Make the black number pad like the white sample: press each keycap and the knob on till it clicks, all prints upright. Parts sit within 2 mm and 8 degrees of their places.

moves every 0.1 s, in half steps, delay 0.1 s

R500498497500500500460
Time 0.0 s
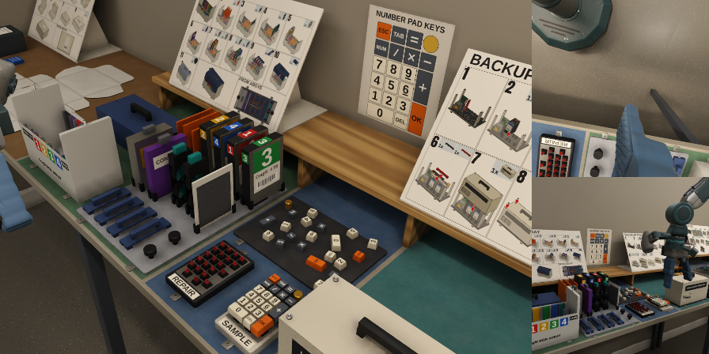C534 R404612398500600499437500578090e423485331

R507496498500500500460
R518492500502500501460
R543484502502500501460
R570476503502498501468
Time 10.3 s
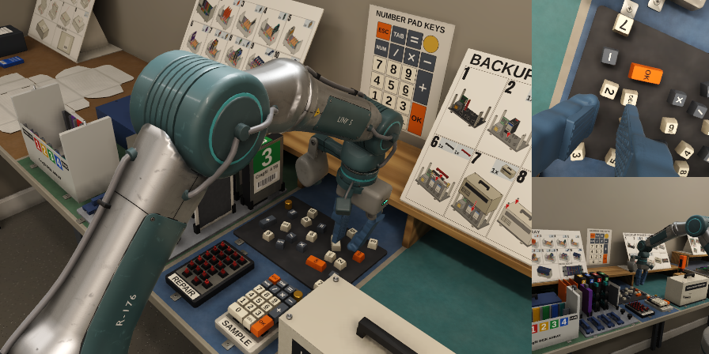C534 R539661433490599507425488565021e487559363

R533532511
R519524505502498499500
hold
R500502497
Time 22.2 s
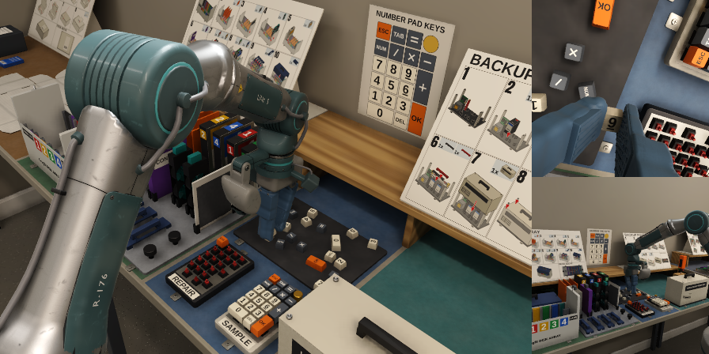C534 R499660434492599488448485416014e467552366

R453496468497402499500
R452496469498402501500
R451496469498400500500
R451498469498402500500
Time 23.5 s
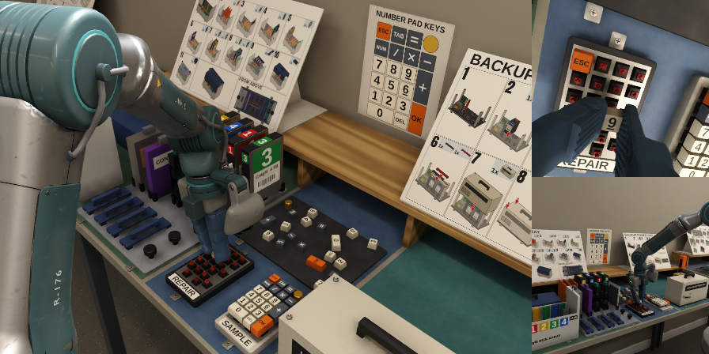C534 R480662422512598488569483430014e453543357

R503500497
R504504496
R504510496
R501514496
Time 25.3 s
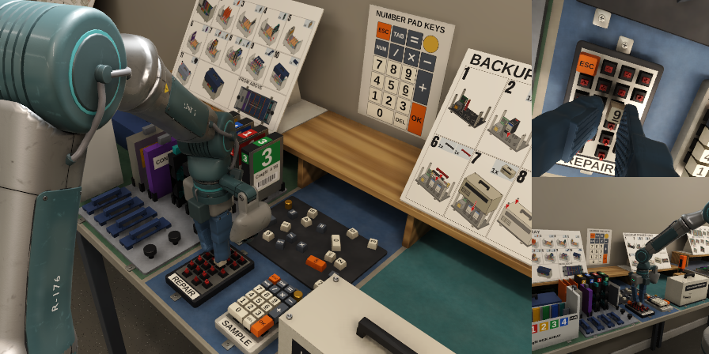C534 R479663424502600498570497429017e454542354

R497514497
R499522496
R499522496
R500522494
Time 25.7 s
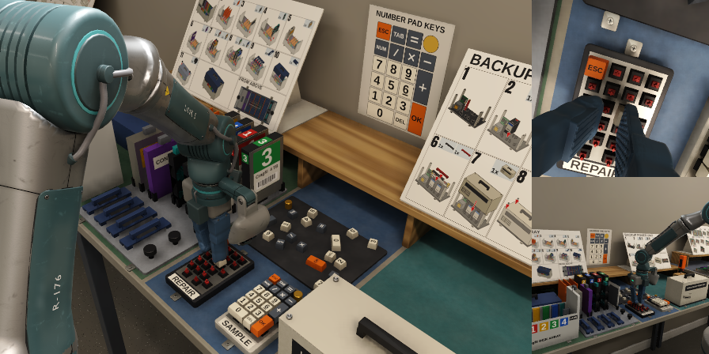C534 R479664425502600499570499429017e455542355

hold
hold
R500496497
R501470496497500500503
R514456491
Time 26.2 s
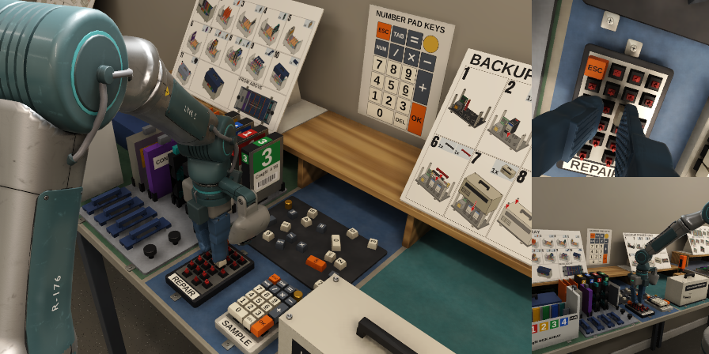C534 R479663425501600499570498429017e454542354

R531456486
R562474480499500496500
R590488474496500496500
R605498468496500496500
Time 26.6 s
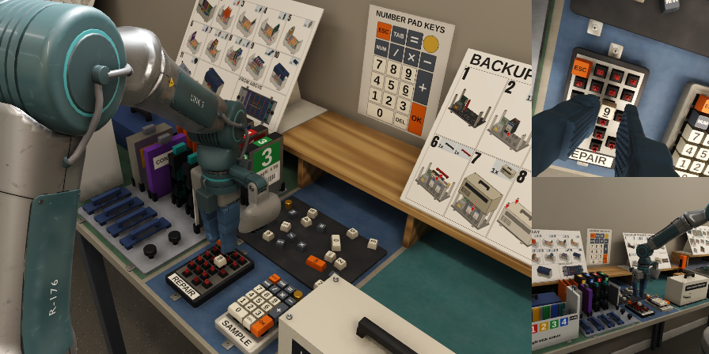C534 R488656422503600497570496429020e457541351

R610498466494500494500
R610498466494500494500
R609502467496500493500
R603520467496500493500
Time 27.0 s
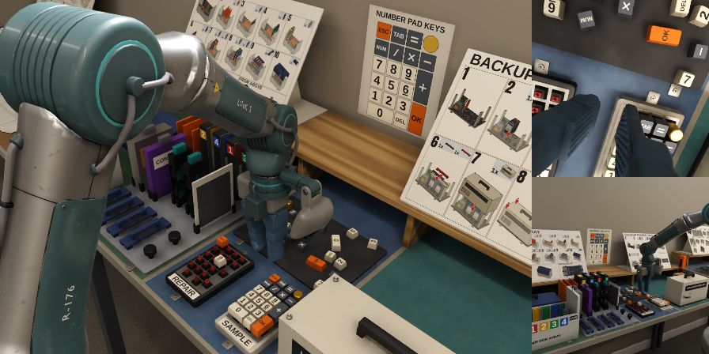C534 R510657416505600494570492429020e466543352

R590538471496500493500
R564544481
R534538489
R511520494
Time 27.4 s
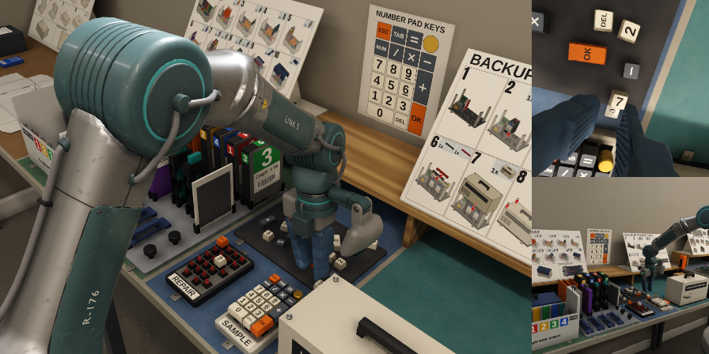C534 R527664412508599492569489429020e474547355

R501508496499500499500
hold
R499498499
R500498500
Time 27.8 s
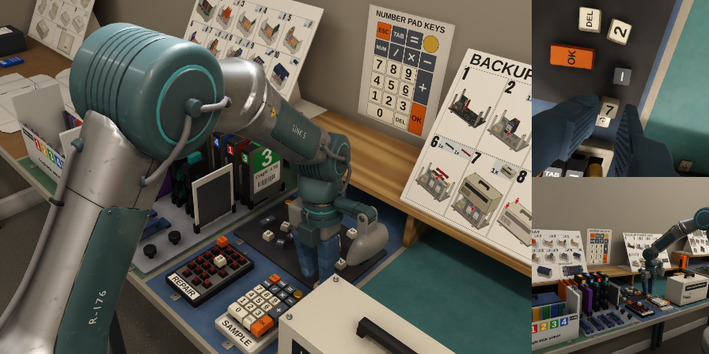C534 R527666411508599491569488429020e475548356

R499508499
R497518500
R497524500
R499522499
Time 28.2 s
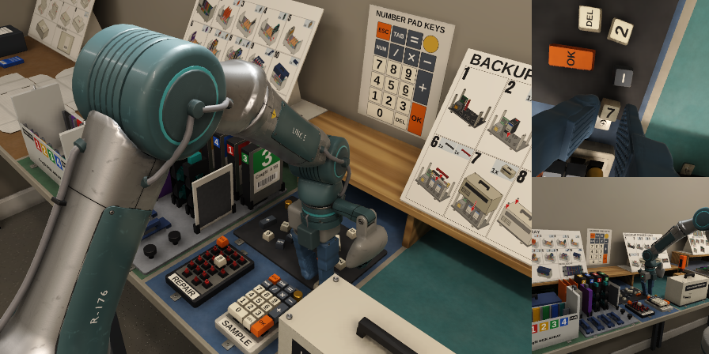C534 R527669411508599491569488429020e476549357

R499514499
R497504500501500499488
hold
R499496499
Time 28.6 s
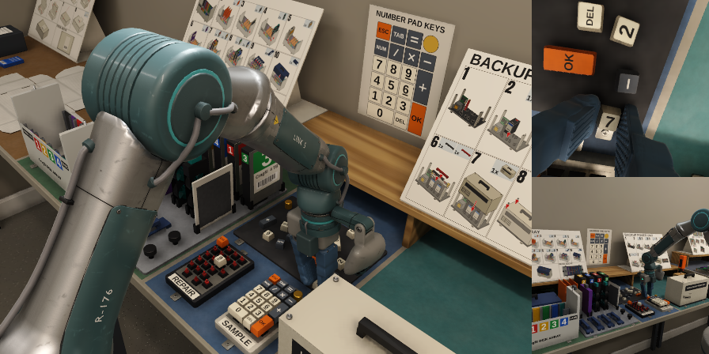C534 R527672412509599491569488429020e476550358

hold
hold
hold
R499492499
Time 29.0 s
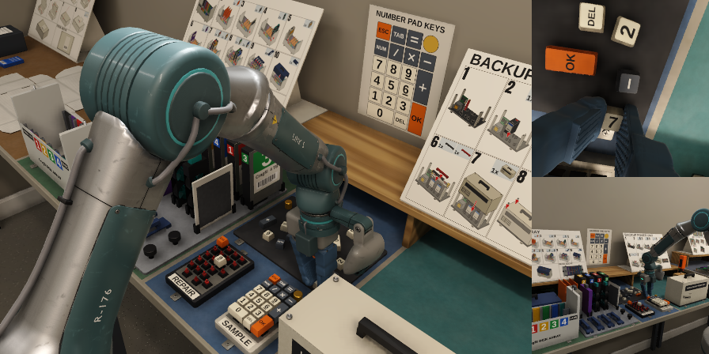C534 R527672412509599491569488429014e476550358

R499464499
R497436500
R484426504
R465438510
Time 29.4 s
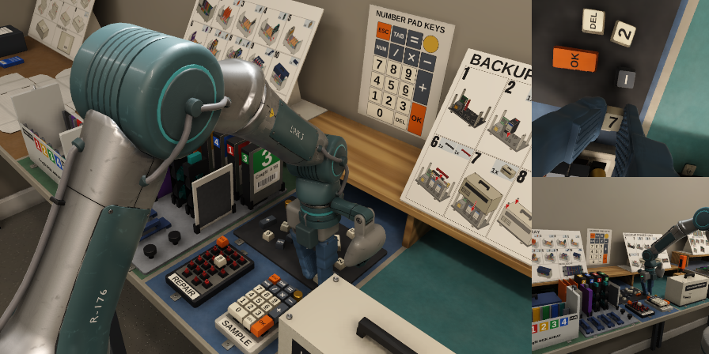C534 R527663412509599492569488429014e473546354

R431462522497500500500
R403484530496500499500
R384496537
R380498539499500499500
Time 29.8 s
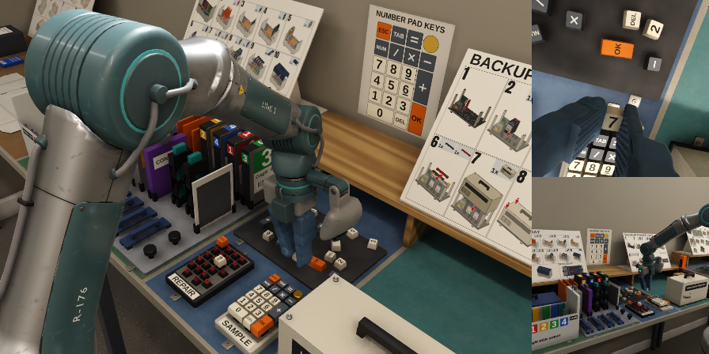C534 R511657417510599490569485429014e463543354

R380498539499500499500
R381500537
R387508534500500500500
R400518530499500501500
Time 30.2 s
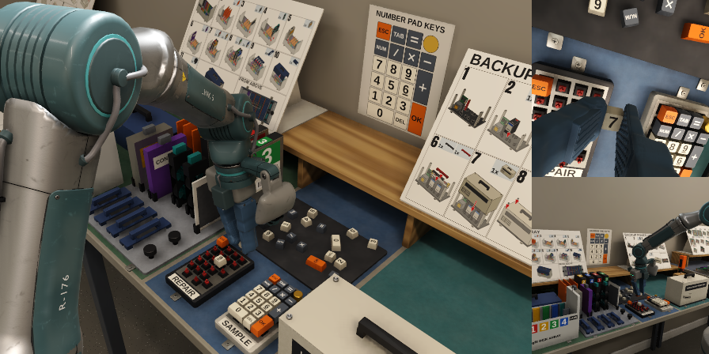C534 R487657425512599488569483429014e454543357

R429524520499500501500
R460524511
R486514503
R497504500
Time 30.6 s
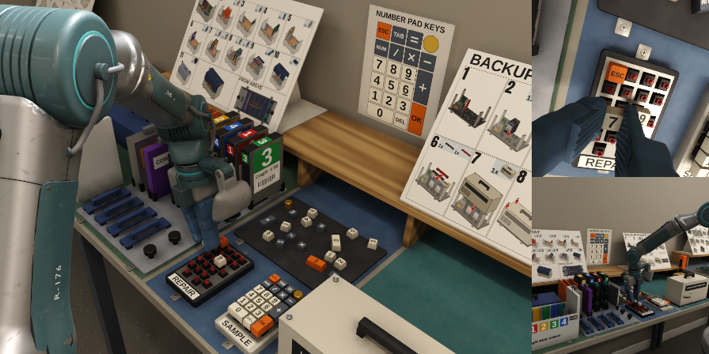C534 R474662429512598487569482430014e451545361

hold
R500498497
hold
R500500497
R500504497501502499500
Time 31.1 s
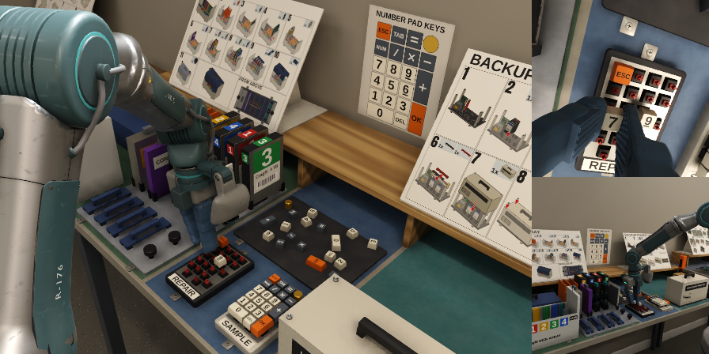C534 R474663429512598488569483430014e451545362

R501510496
R499514496
R499510496
R500506497500500500510
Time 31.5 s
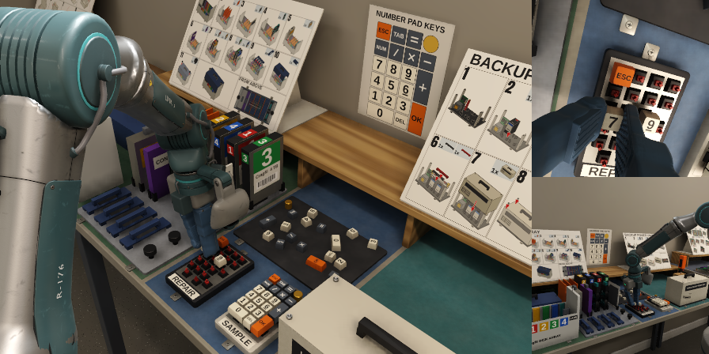C534 R474665429513598488568482429014e451546363

R500500497500500500503
hold
hold
hold
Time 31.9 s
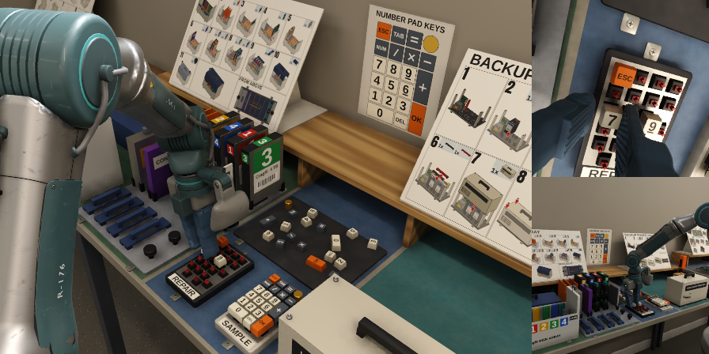C534 R474666429513598488568482429018e451546363

hold
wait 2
R501484499509500508500
R499474501516500515500
R493478507517500517500
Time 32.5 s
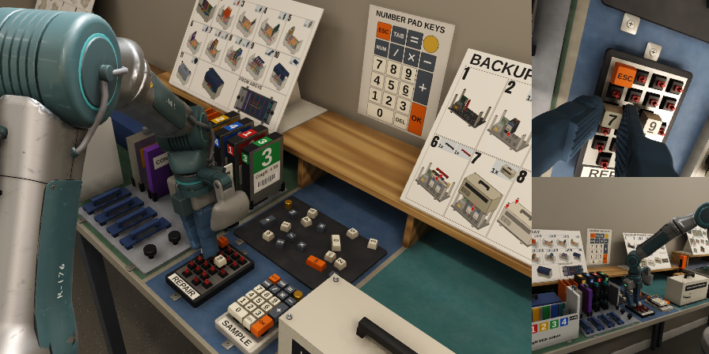C534 R474664429509599491569487428018e452544359

R483494514513500513500
R486504512507500507500
R494506503
R499514496
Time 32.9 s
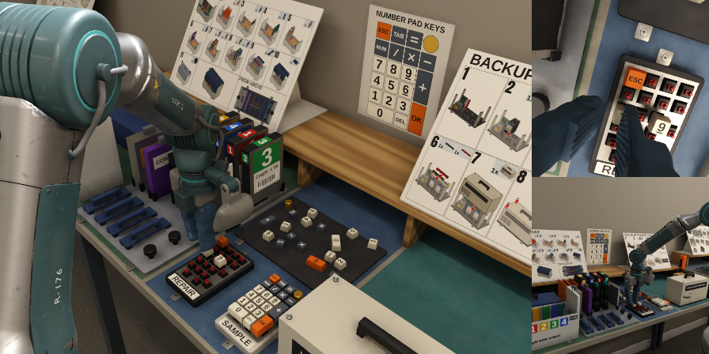C534 R472663432501600499569498428018e452543358

R500522497
R500524497
hold
R501522496
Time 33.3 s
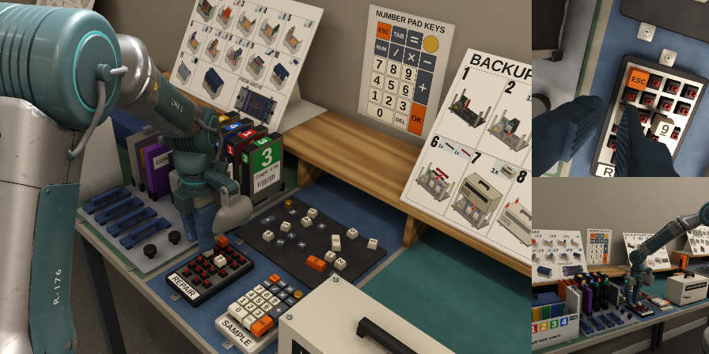C534 R472664432501600499569498428018e452544359

hold
R501520496
R501504496
R503488497500500500503
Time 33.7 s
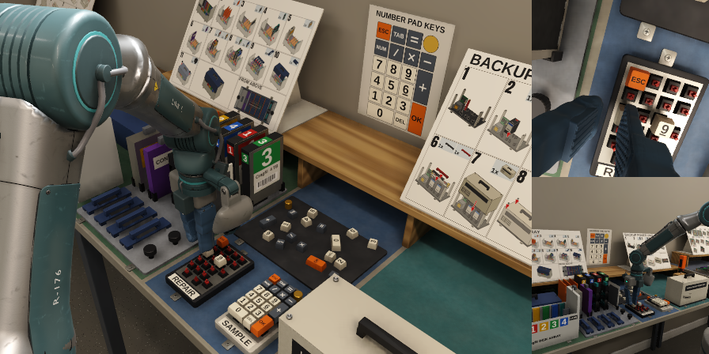C534 R472664432501600499569498428018e452544359

R514478505500498497500
R530472515500496494500
R558482532499494493500
R585492548499492490500
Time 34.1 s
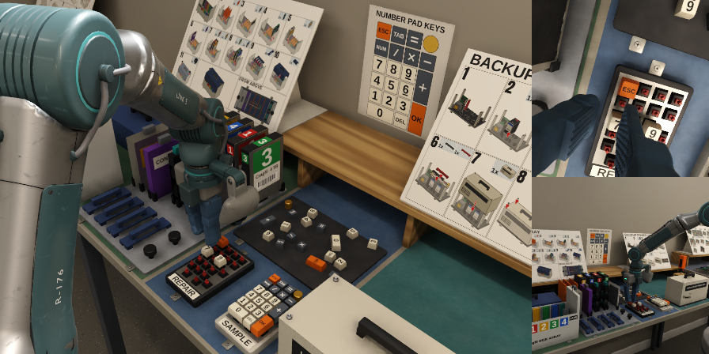C534 R478660435504600498571496430021e454545360

R601498558499490487500
R605498561500488486500
R606496563501486486500
R606498561500486484500
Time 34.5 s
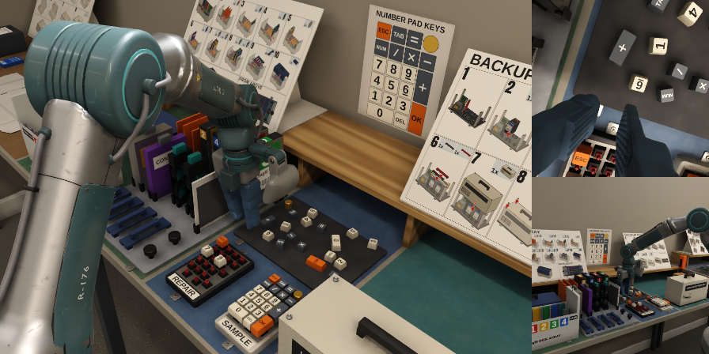C534 R499660448512599498576489436021e462553370

R606498563500488484500
R606500562502488483500
R600508557502488486500
R588518551504490488500
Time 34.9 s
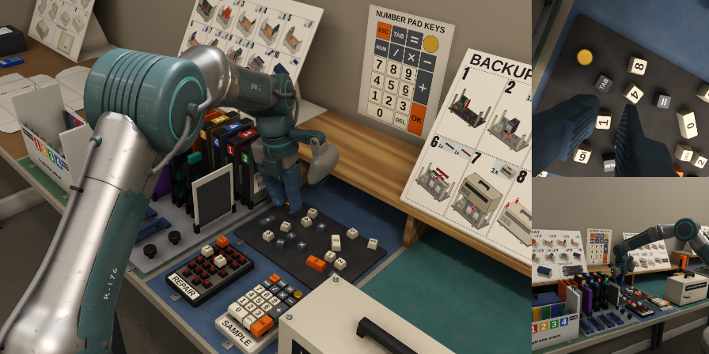C534 R521661461522598499580481442021e471565380

R561524536503492491500
R532522520
R513512506501498494500
hold
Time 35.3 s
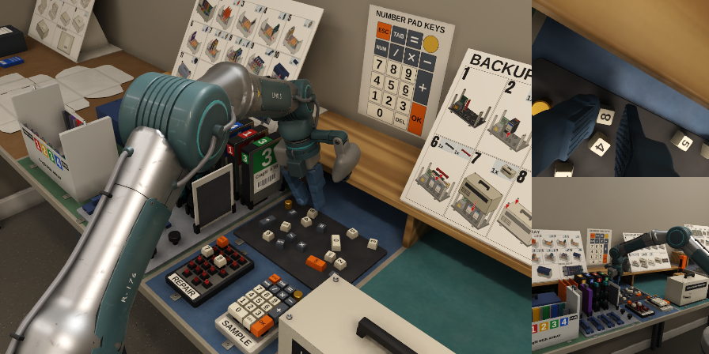C534 R529665466526597501581478445021e475572385

hold
hold
R498506497
R496516498501500502500
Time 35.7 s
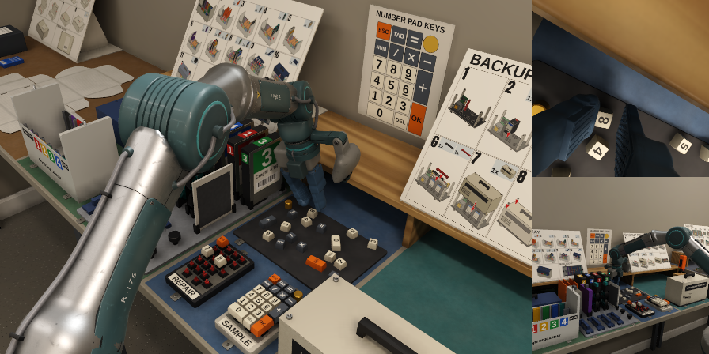C534 R529666466527596501581478445021e474572385

R496522498
R499520498
R497512499
R497504499500500500488
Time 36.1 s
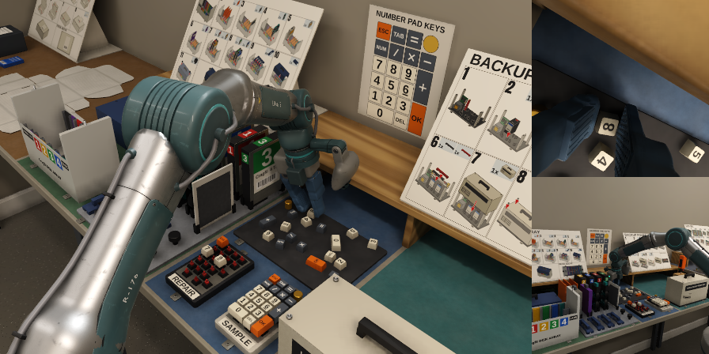C534 R529670467526596501581479445021e475573386

hold
hold
hold
R498492497
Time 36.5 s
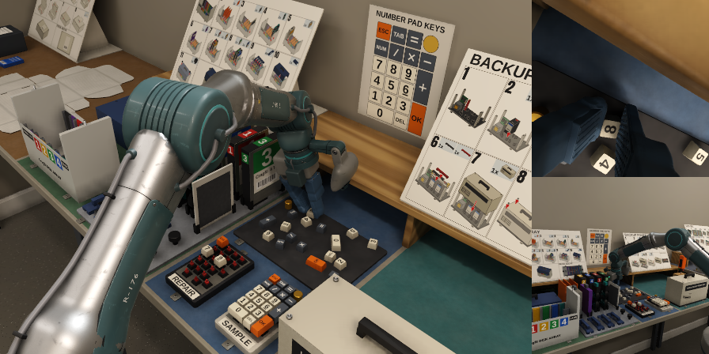C534 R529671467526596501581478445014e475574386

R499468498
R498442497
R487438487500512500500
R472454473500528500500
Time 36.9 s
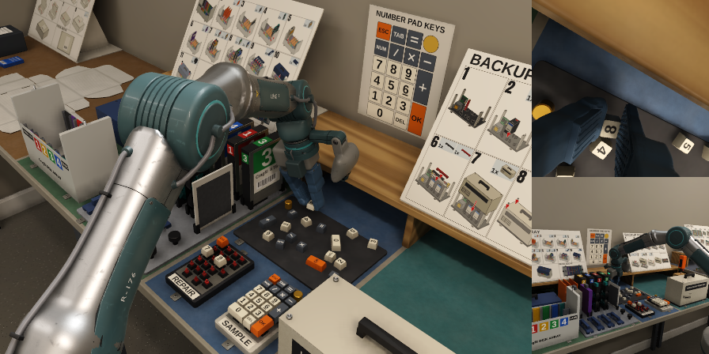C534 R528662466526596500579479443014e473570384

R446474454499552498500
R424488435497574500500
R408496421496588498500
R402498418497594500500
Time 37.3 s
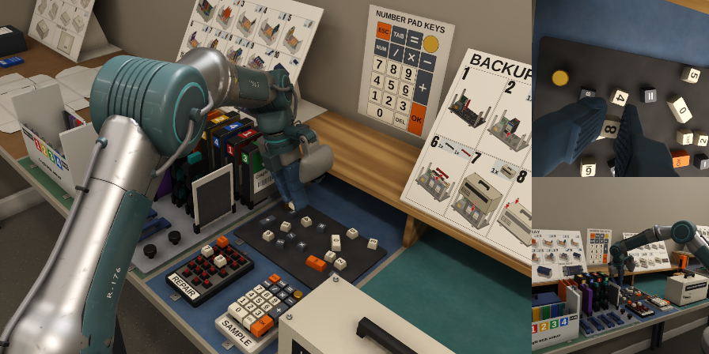C534 R514659454525596488544477413014e467563380

R400498417497596501500
R399496416497596503500
R399498418495598503500
R399498421496596504500
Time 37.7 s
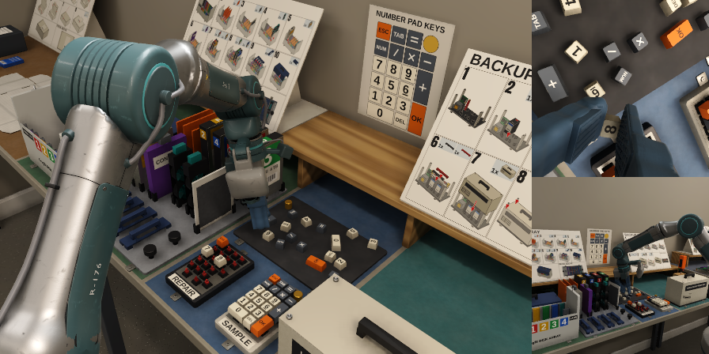C534 R494659438511596474480476405014e460556374

R405502426497590505500
R416504433497578505500
R440508454497556504500
R464508474498532501500
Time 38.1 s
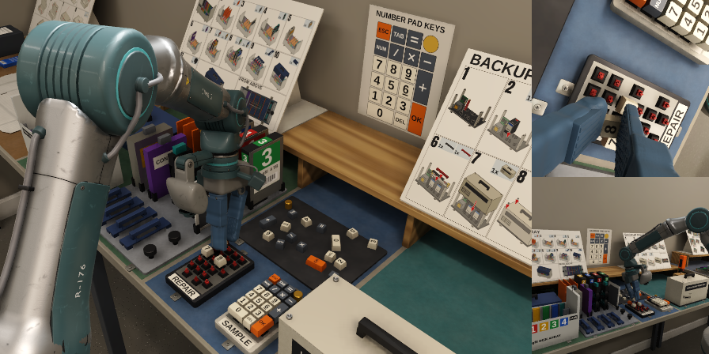C534 R477660425495595470435474429014e457550368

R485506489498514501500
hold
hold
hold
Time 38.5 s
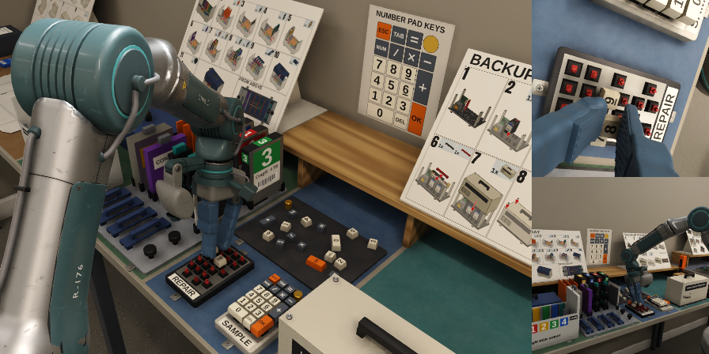C534 R475662424492595470431473433014e457550367

R503498497503500500500
R503502497504500499500
R503510497
R500514497
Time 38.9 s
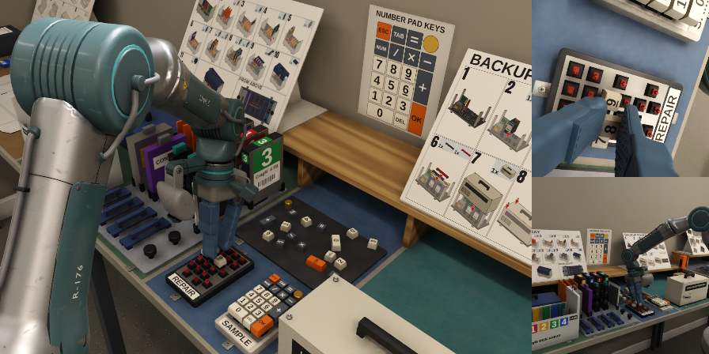C534 R476663424493596472430475433014e457549367

R500512497
R500506497500500500510
R500502497500502500504
hold
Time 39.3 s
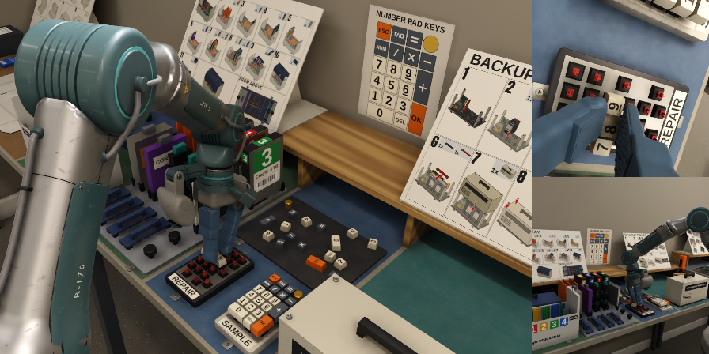C534 R476665424492595471430474433020e458550368

R501498499501500499500
hold
hold
hold
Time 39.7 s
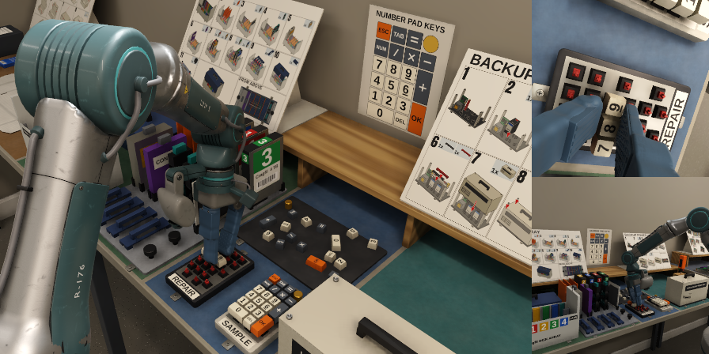C534 R476665424493596472430475433018e458550368

hold
R499486499519502493500
R500476500536502488500
R506478506543502489500
R514492514533502496500
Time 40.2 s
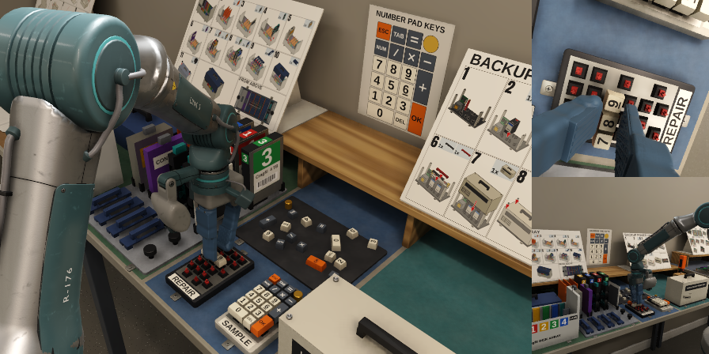C534 R476662425498600490428492431018e455543358

R513504513518502498500
R506508506
R497516497503500500500
R497522497
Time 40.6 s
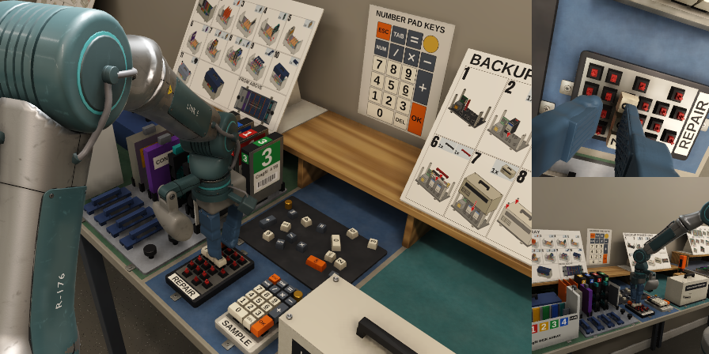C534 R478663427499600499428499431018e455542356

R499524496
hold
hold
R499502496
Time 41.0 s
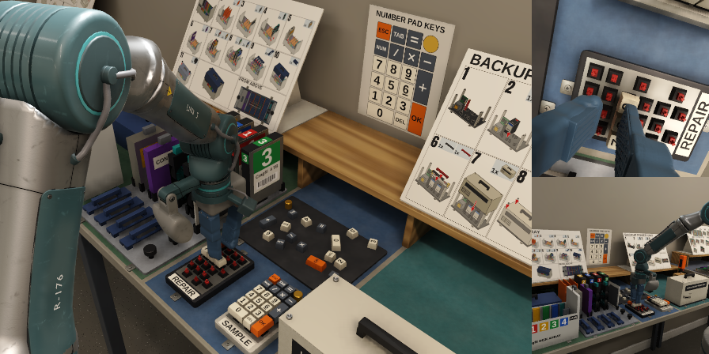C534 R478664427499600500428499431018e455543356

R501486496499502501503
R514474494499512501500
R534470491499528501500
R564480485497552503500
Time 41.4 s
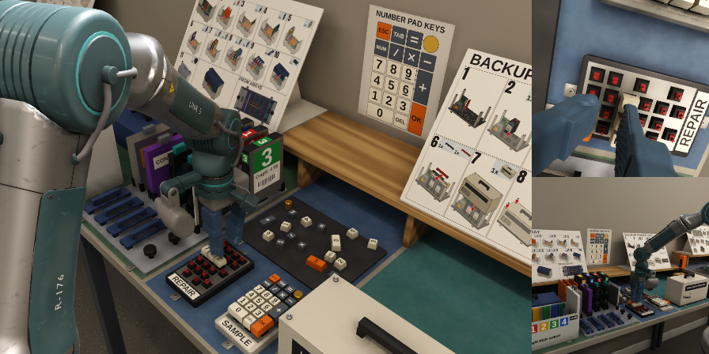C534 R481660426498600499422498438021e456542354

R593492482498572506500
R610498480498586506500
R615498480499592506500
R615498480500594506500
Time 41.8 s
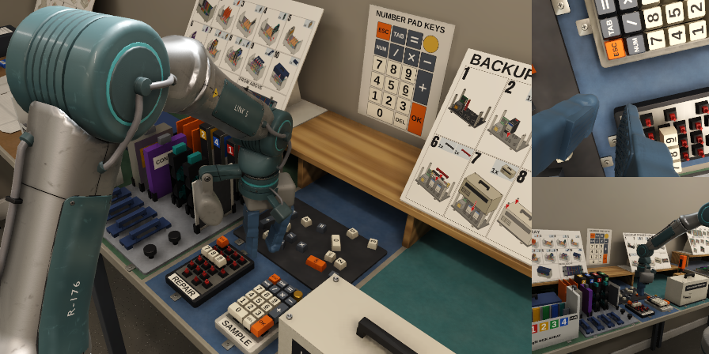C534 R502660423493600500401493491021e466544355

R615500479501592506500
R607510480500586504500
R595522483501574504500
R565528489503552501500
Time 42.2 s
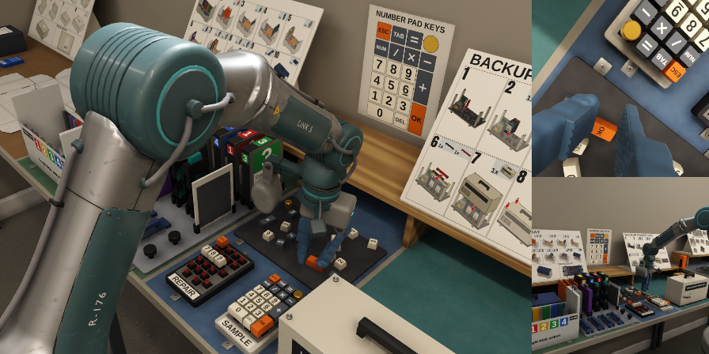C534 R524662420489599505414488549021e478549355

R537526493502530499500
R512516497
hold
hold
